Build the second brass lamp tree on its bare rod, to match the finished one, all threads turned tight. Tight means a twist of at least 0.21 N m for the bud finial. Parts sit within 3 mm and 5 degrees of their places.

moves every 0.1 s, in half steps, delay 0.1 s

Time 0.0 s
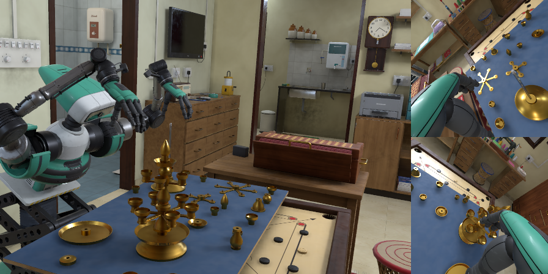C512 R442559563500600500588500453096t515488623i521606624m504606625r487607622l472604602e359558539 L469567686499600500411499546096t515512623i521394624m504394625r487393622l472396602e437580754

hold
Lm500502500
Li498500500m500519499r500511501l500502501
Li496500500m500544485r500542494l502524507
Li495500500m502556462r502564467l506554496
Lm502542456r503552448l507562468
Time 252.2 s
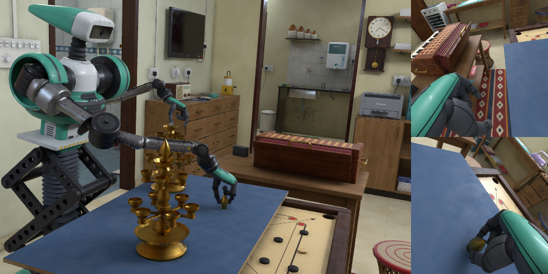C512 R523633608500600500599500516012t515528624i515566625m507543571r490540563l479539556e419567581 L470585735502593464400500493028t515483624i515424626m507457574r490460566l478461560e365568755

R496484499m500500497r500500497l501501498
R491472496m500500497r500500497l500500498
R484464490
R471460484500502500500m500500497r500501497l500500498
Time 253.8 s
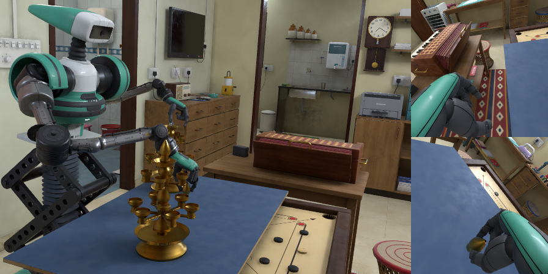C512 R488617591500600500600500507012t515528624i515566625m507545563r490542556l478542551e391573545 L470585735502593464400500493028t515483624i515424626m507457574r490460566l478461560e365568755

hold
R500490500e497496503 L498492500e502502498
R500480500e494492509 L498482500e505500495
R500466500e491482514 L500470500e507492495
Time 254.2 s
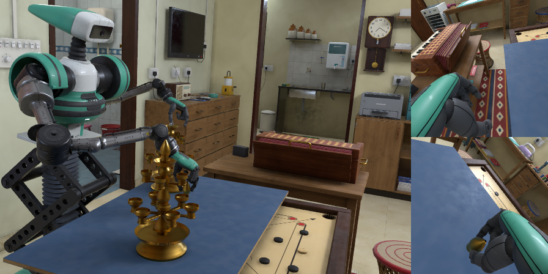C512 R488616591500600500600500507012t515528624i515566625m507545563r490542556l478542551e391573545 L470584735502593464400500493028t515483624i515424626m507457574r490460566l478461560e366568755

R500458500e490470516 L500462502e507482497
R500448500e490462516 L498452502e508474500
R500442500e492460517 L498444500e510470500
R498444500500502498500e493458515 L500444500500500500500e508468502
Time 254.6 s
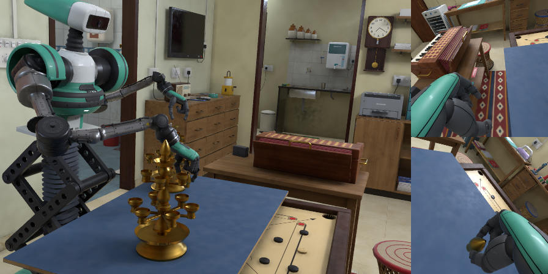C512 R488606591500600500600500507012t515528624i515566625m507545563r490542556l478542551e390567549 L470575735502593464400500493028t515483624i515424626m507457574r490460566l478461560e367565754

R500448500e493456513 L500448500e508466502
R500454500500500500500e493458513 L500454500e504464501
R500454500e495458513 L500454500e504464501
R500454500e496456511 L500454500e504464501
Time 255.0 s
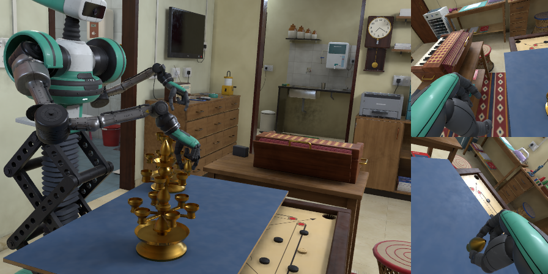C512 R488596591501600500600499507012t515528624i515566625m507545563r490542556l478542551e388559551 L470564735503593464400500493028t515483624i515424626m507457574r490460566l478461560e369558755

R500456500e496456511 L500458500e502464498
R500456500e496456511 L500458500e502462498
R500456500e496456511 L500454500e502462498
R500454500e496456509 L500454498e504460499
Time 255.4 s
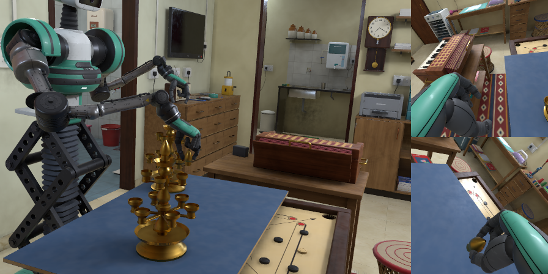C512 R489587591501600500600500507012t515528624i515566625m507545563r490542556l478542551e387550554 L470555735503593464400500493028t515483624i515424626m507457574r490460566l478461560e370551754

R500454502e496458509 L500456500e502462498
R498456500e496458509 L500456500e502462498
R498456500e496458509 L500454500e503462497
R500454500e496458509 L500454500e503460497
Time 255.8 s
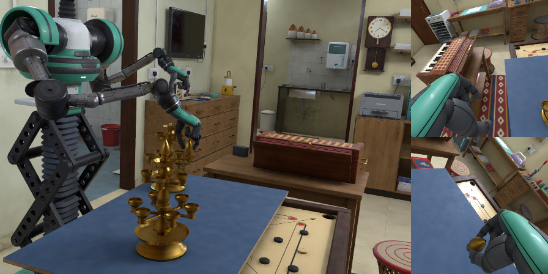C512 R488578591500600500600500507012t515528624i515566625m507545563r490542556l478542551e387541556 L470546735503593464400500493028t515483624i515424626m507457574r490460566l478461560e371543754

R500454500e498458512 L500456500e503462497
R500458500e498460510 L500458500e503464495
R500458500e498462510 L500458500e504464493
R500464500t500516496i503483495r500501500e496464511 L500464500e502466492
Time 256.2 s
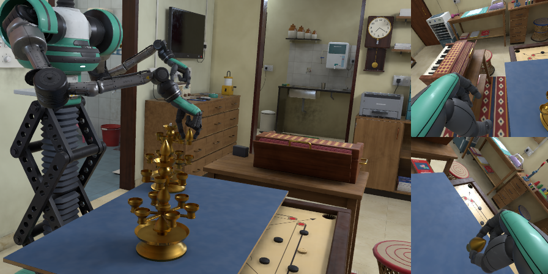C512 R488569591500600500600500507012t515528624i515566625m507545563r490542556l478542551e386533558 L471537735503593464400500493028t515483624i515424626m507457574r490460566l478461560e372535754

R500472500e495468513 L500472500e500470490
R500482500e496484511 L500484500e500484490
Re498498508 Le504498493
R498500500 L498500500
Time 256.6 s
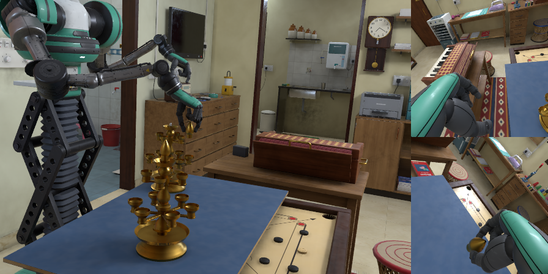C512 R489564591501600500600499507012t514528624i515566625m507545563r490543556l478542551e385526560 L471532735503593464400500493028t515483624i515424626m507457574r490460566l478461560e372529752

hold
hold
hold
B500501500
B500506500
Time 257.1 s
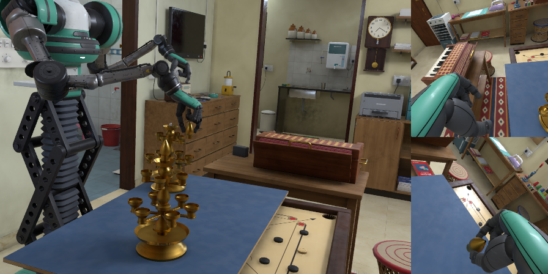C512 R488565591500600500600500507012t514528624i515566625m507545563r490543556l478542551e385527561 L470533735503593464400500493028t515483624i515424626m507457574r490460566l478461560e372530751

B501517500
B502529500
B502537499
B502539499
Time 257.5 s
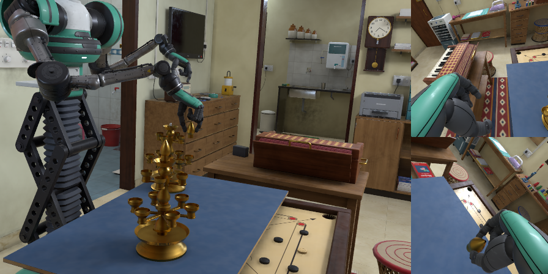C512 R490565595501600501600499507012t514528624i515566625m507545563r490543556l478542551e388527566 L472532739503594465400500493028t515483624i515424626m507457574r490460566l478461560e374530757

Rt502516495 B502534500
B502523500
hold
R493498484502500500500
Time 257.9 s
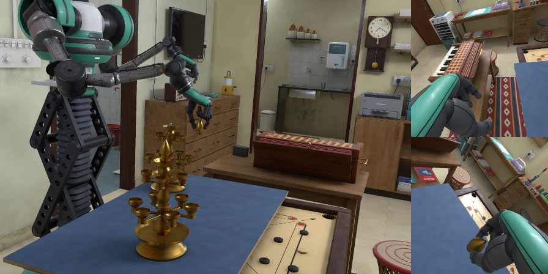C512 R497564610500600499600500507012t514528624i515566625m507545563r490543556l478542551e393527578 L479534755502593463400500493028t515483624i515424626m507457574r490460566l478461560e380530769

hold
hold
hold
hold
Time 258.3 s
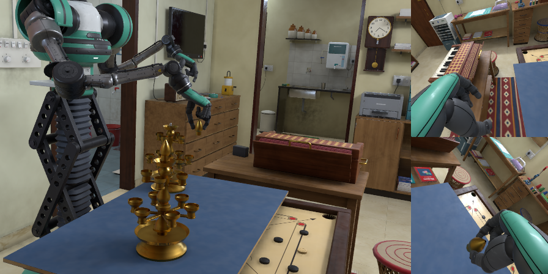C512 R496565607500600500600500507012t515528624i515566625m507545563r490543556l478542551e393527579 L478532751503593464400500493028t515483624i515424626m507457574r490460566l478461560e380530769

R501498504
hold
hold
Rt503516495
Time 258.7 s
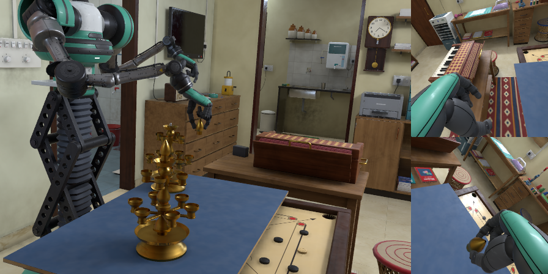C512 R497564609500600500600500507012t515528624i515566625m507545563r490543556l478542551e393527579 L479533753502593464400500493028t515483624i515424626m507457574r490460566l478461560e380530769

R500498502
R492496517
R483494533
R468492553500494500500
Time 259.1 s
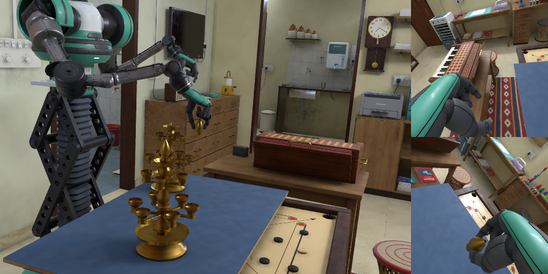C512 R496564609500600500600500507012t516528624i515566625m507545563r490543556l478542551e393527579 L479532753502593464400500493028t515483624i515424626m507457574r490460566l478461560e380530769

R459490569500486500500
R450488583500476500500
R446486593500466500500
R442488598500462500500
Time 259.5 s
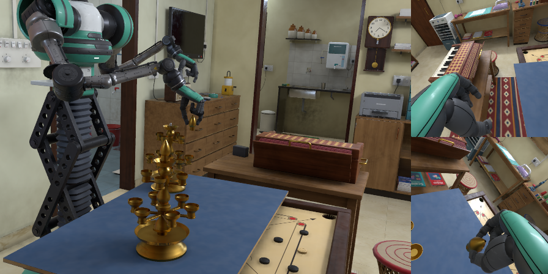C512 R488563623500600500599500516012t516528624i515566625m507545563r490543556l478542551e391530580 L479532753502593464400500493028t515483624i515424626m507457574r490460566l478461560e380530769

R444488601500460500500
R445492595500464502500
R450494583502470502500
R461498567502482500500
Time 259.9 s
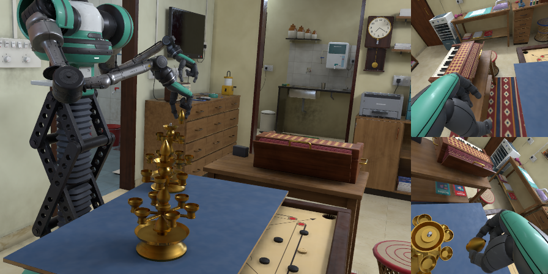C512 R477561643500600499591500541012t516528624i515566625m507545563r490543556l478542551e390532582 L479532753502593464400500493028t515483624i515424626m507457574r490460566l478461560e380530769

R471504551500492500500
R481504531
hold
R500500502502500500500
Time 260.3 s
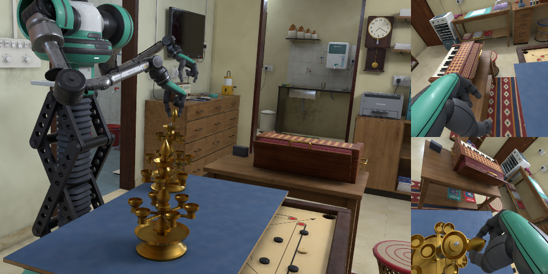C512 R471561654500600499587500548012t516528624i515566625m507545563r490543556l478542551e390534586 L479532753502593464400500493028t515483624i515424626m507457574r490460566l478461560e380530769

hold
hold
hold
R491498512
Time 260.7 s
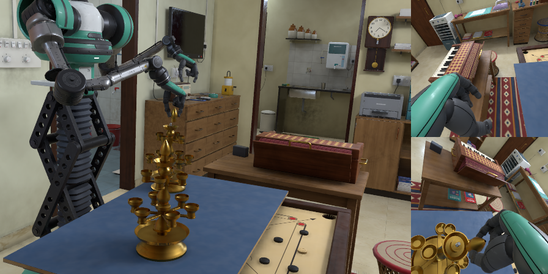C512 R471561654500600500587500548012t516528624i515566625m507545563r490543556l478542551e390534586 L479532753502593464400500493028t515483624i515424626m507457574r490460566l478461560e380530769

R483500523500500498500
R482506527
R488510518t500516496
R494506509
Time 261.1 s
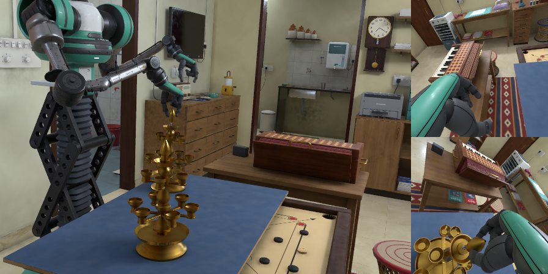C512 R468562658501600500587499548012t516528624i515566625m507545563r490543556l478542551e389535587 L479532753502593464400500493028t515483624i515424626m507457574r490460566l478461560e380530769

hold
hold
R500500500
R500504502
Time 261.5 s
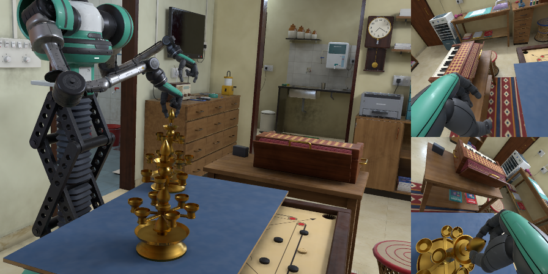C512 R468563658501600500587499548012t515528624i515566625m507545563r490543556l478542551e389536588 L479532753502593464400500493028t515483624i515424626m507457574r490460566l478461560e380530769

R500508502
R500510500
R500510500
R500510500
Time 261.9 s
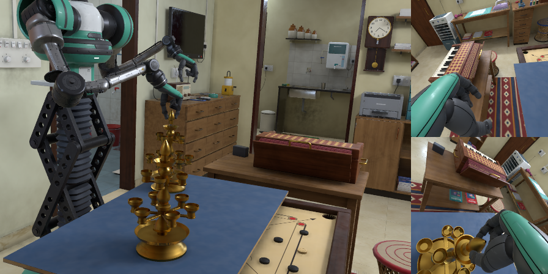C512 R467565659501600500587499549012t515528624i515566625m507545563r490543556l478542551e389536588 L479532753503593464400500493028t515483624i515424626m507457574r490460566l478461560e380530769

hold
R500498500
hold
hold
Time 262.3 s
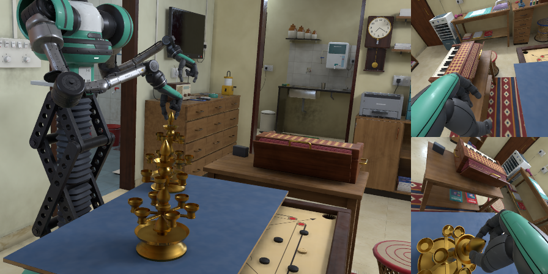C512 R467565659501600500587499549012t515528624i515566625m507545563r490543556l478542551e388536588 L479532753503593464400500493028t515483624i515424626m507457574r490460566l478461560e380530769

hold
Rt502517495i502484495
hold
R502500498500508500500t502519494i502482494
R502500498500542500500t502521493i503481493
R502500498500578500500i503480493
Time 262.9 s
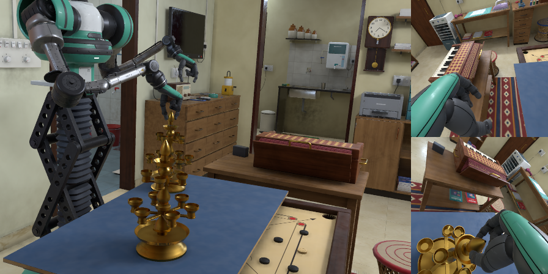C512 R467565659501600500588499547012t515528624i515566625m507545563r490543556l478542551e388536588 L479532753503593464400500493028t515483624i515424626m507457574r490460566l478461560e380530769

R502500498500596500500
R502500498500600500500
R502498498500602500500
R502498498500602500500
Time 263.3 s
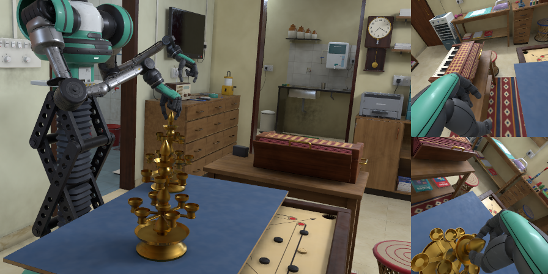C512 R467565659501600501600500490012t516527624i515565625m507545563r490543556l478542551e387542601 L479532753503593464400500493028t515483624i515424626m507457574r490460566l478461560e380530769

R502498498500602500500
R502500498500592500500t501516496i502487496
R502500498498558500500t501505499i501496499
R502498498498524500500t501500500i500501500
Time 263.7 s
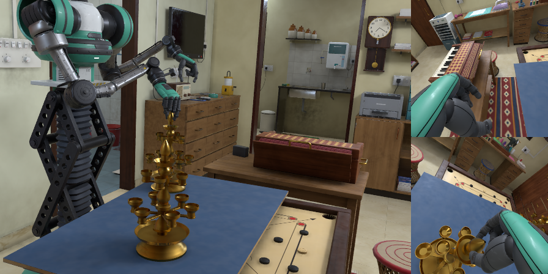C512 R467565659501600501571500429013t514527624i515565625m507544563r490543556l478542551e389543621 L479532753503593464400500493028t515483624i515424626m507457574r490460566l478461560e380530769

Rt502499500i500502500
Rt502499500i500502500
R500500500t502499500i500503500
Rt502499500i500503500
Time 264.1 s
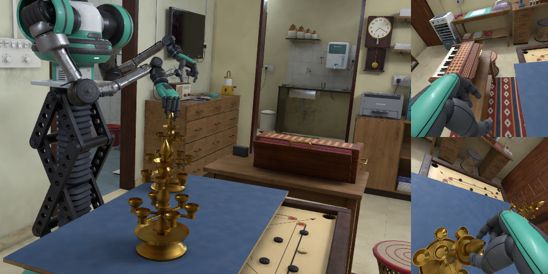C512 R468565659501600500563499422017t514524625i515567625m507545563r490543556l478542551e390542624 L479532753503593464400500493028t515483624i515424626m507457574r490460566l478461560e380530769

Rt501499499
R500500500500490500500
R500500498500454500500t500499500m500499503r500499502l500499501
R500500498498414500500i500501500m500500506r500497503l501497503
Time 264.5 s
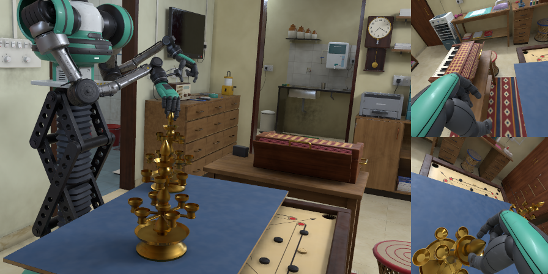C512 R468565659501600500565499424019t516523624i515570625m507545563r490543556l478542551e390542623 L479532753502593464400500493028t515483624i515424626m507457574r490460566l478461560e380530769

R498500498498394500500t499500500m500498507r500498506l500499504
R496500499498390500500m499500506r500499504l500499503
R498498500500390500500m499500505r500500503l501499506
R500498500500388500500m500500502r500500502
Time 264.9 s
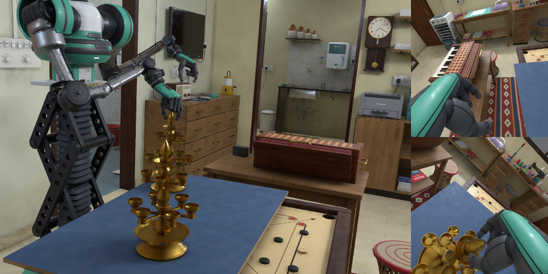C512 R467566659501600499598499479019t515522624i515571625m507543570r490540561l478540554e386543606 L479532753503593464400500493028t515483624i515424626m507457574r490460566l478461560e380530769

R500498500500388500500m500500502r500500502
R500498500500388500500m500500502r500500502
R500498498500390500500r500500502
R500498498500390500500r500500502
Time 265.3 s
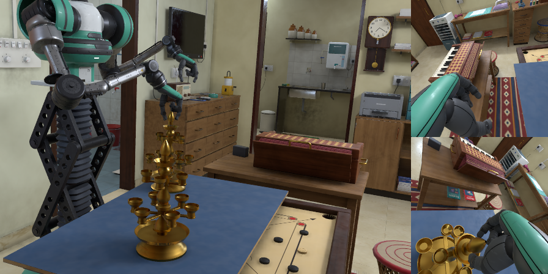C512 R467566659501600498585501553019t515522624i515571625m506543573r490540564l479539559e388537590 L479532753503593464400500493028t515483624i515424626m507457574r490460566l478461560e380530769

R500498498500390500500r500500502
R500496500500390500500
R500498500500388500500
R500498500500388502500
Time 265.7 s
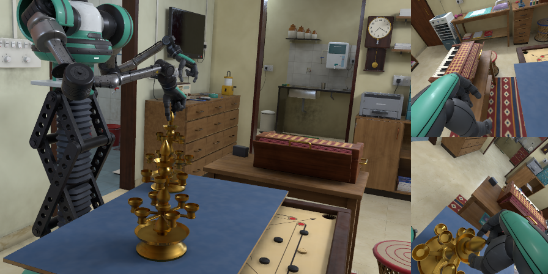C512 R467566659502600497525502597019t515522624i515571625m506543574r490540566l479539559e398528586 L479532753503593464400500493028t515483624i515424626m507457574r490460566l478461560e380530769

R502498500500388502500
R502496502500390502500
R500498502500390500500
R498498500498398500500
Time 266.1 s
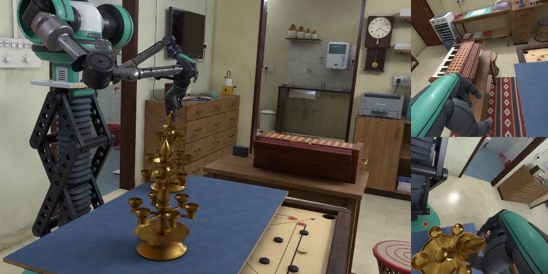C512 R468566659503600499450502586019t515522624i515571625m506543574r490540566l479539559e412519596 L479532753503593464400500493028t515483624i515424626m507457574r490460566l478461560e380530769

R498498500498436502500
R500496500498474502500
hold
R500500498500500500500
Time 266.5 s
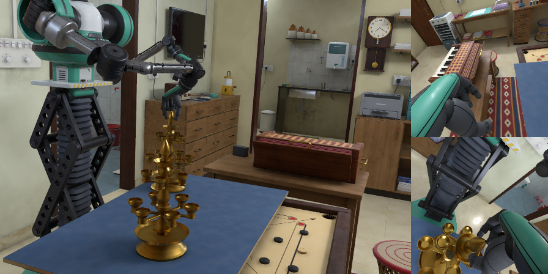C512 R468565659503600500416502554019t515522624i515571625m506543574r490540566l479539559e419512607 L479533753502593464400500493028t515483624i515424626m507457574r490460566l478461560e380530769

Ri500501500
Rt500504500i500496500
hold
hold
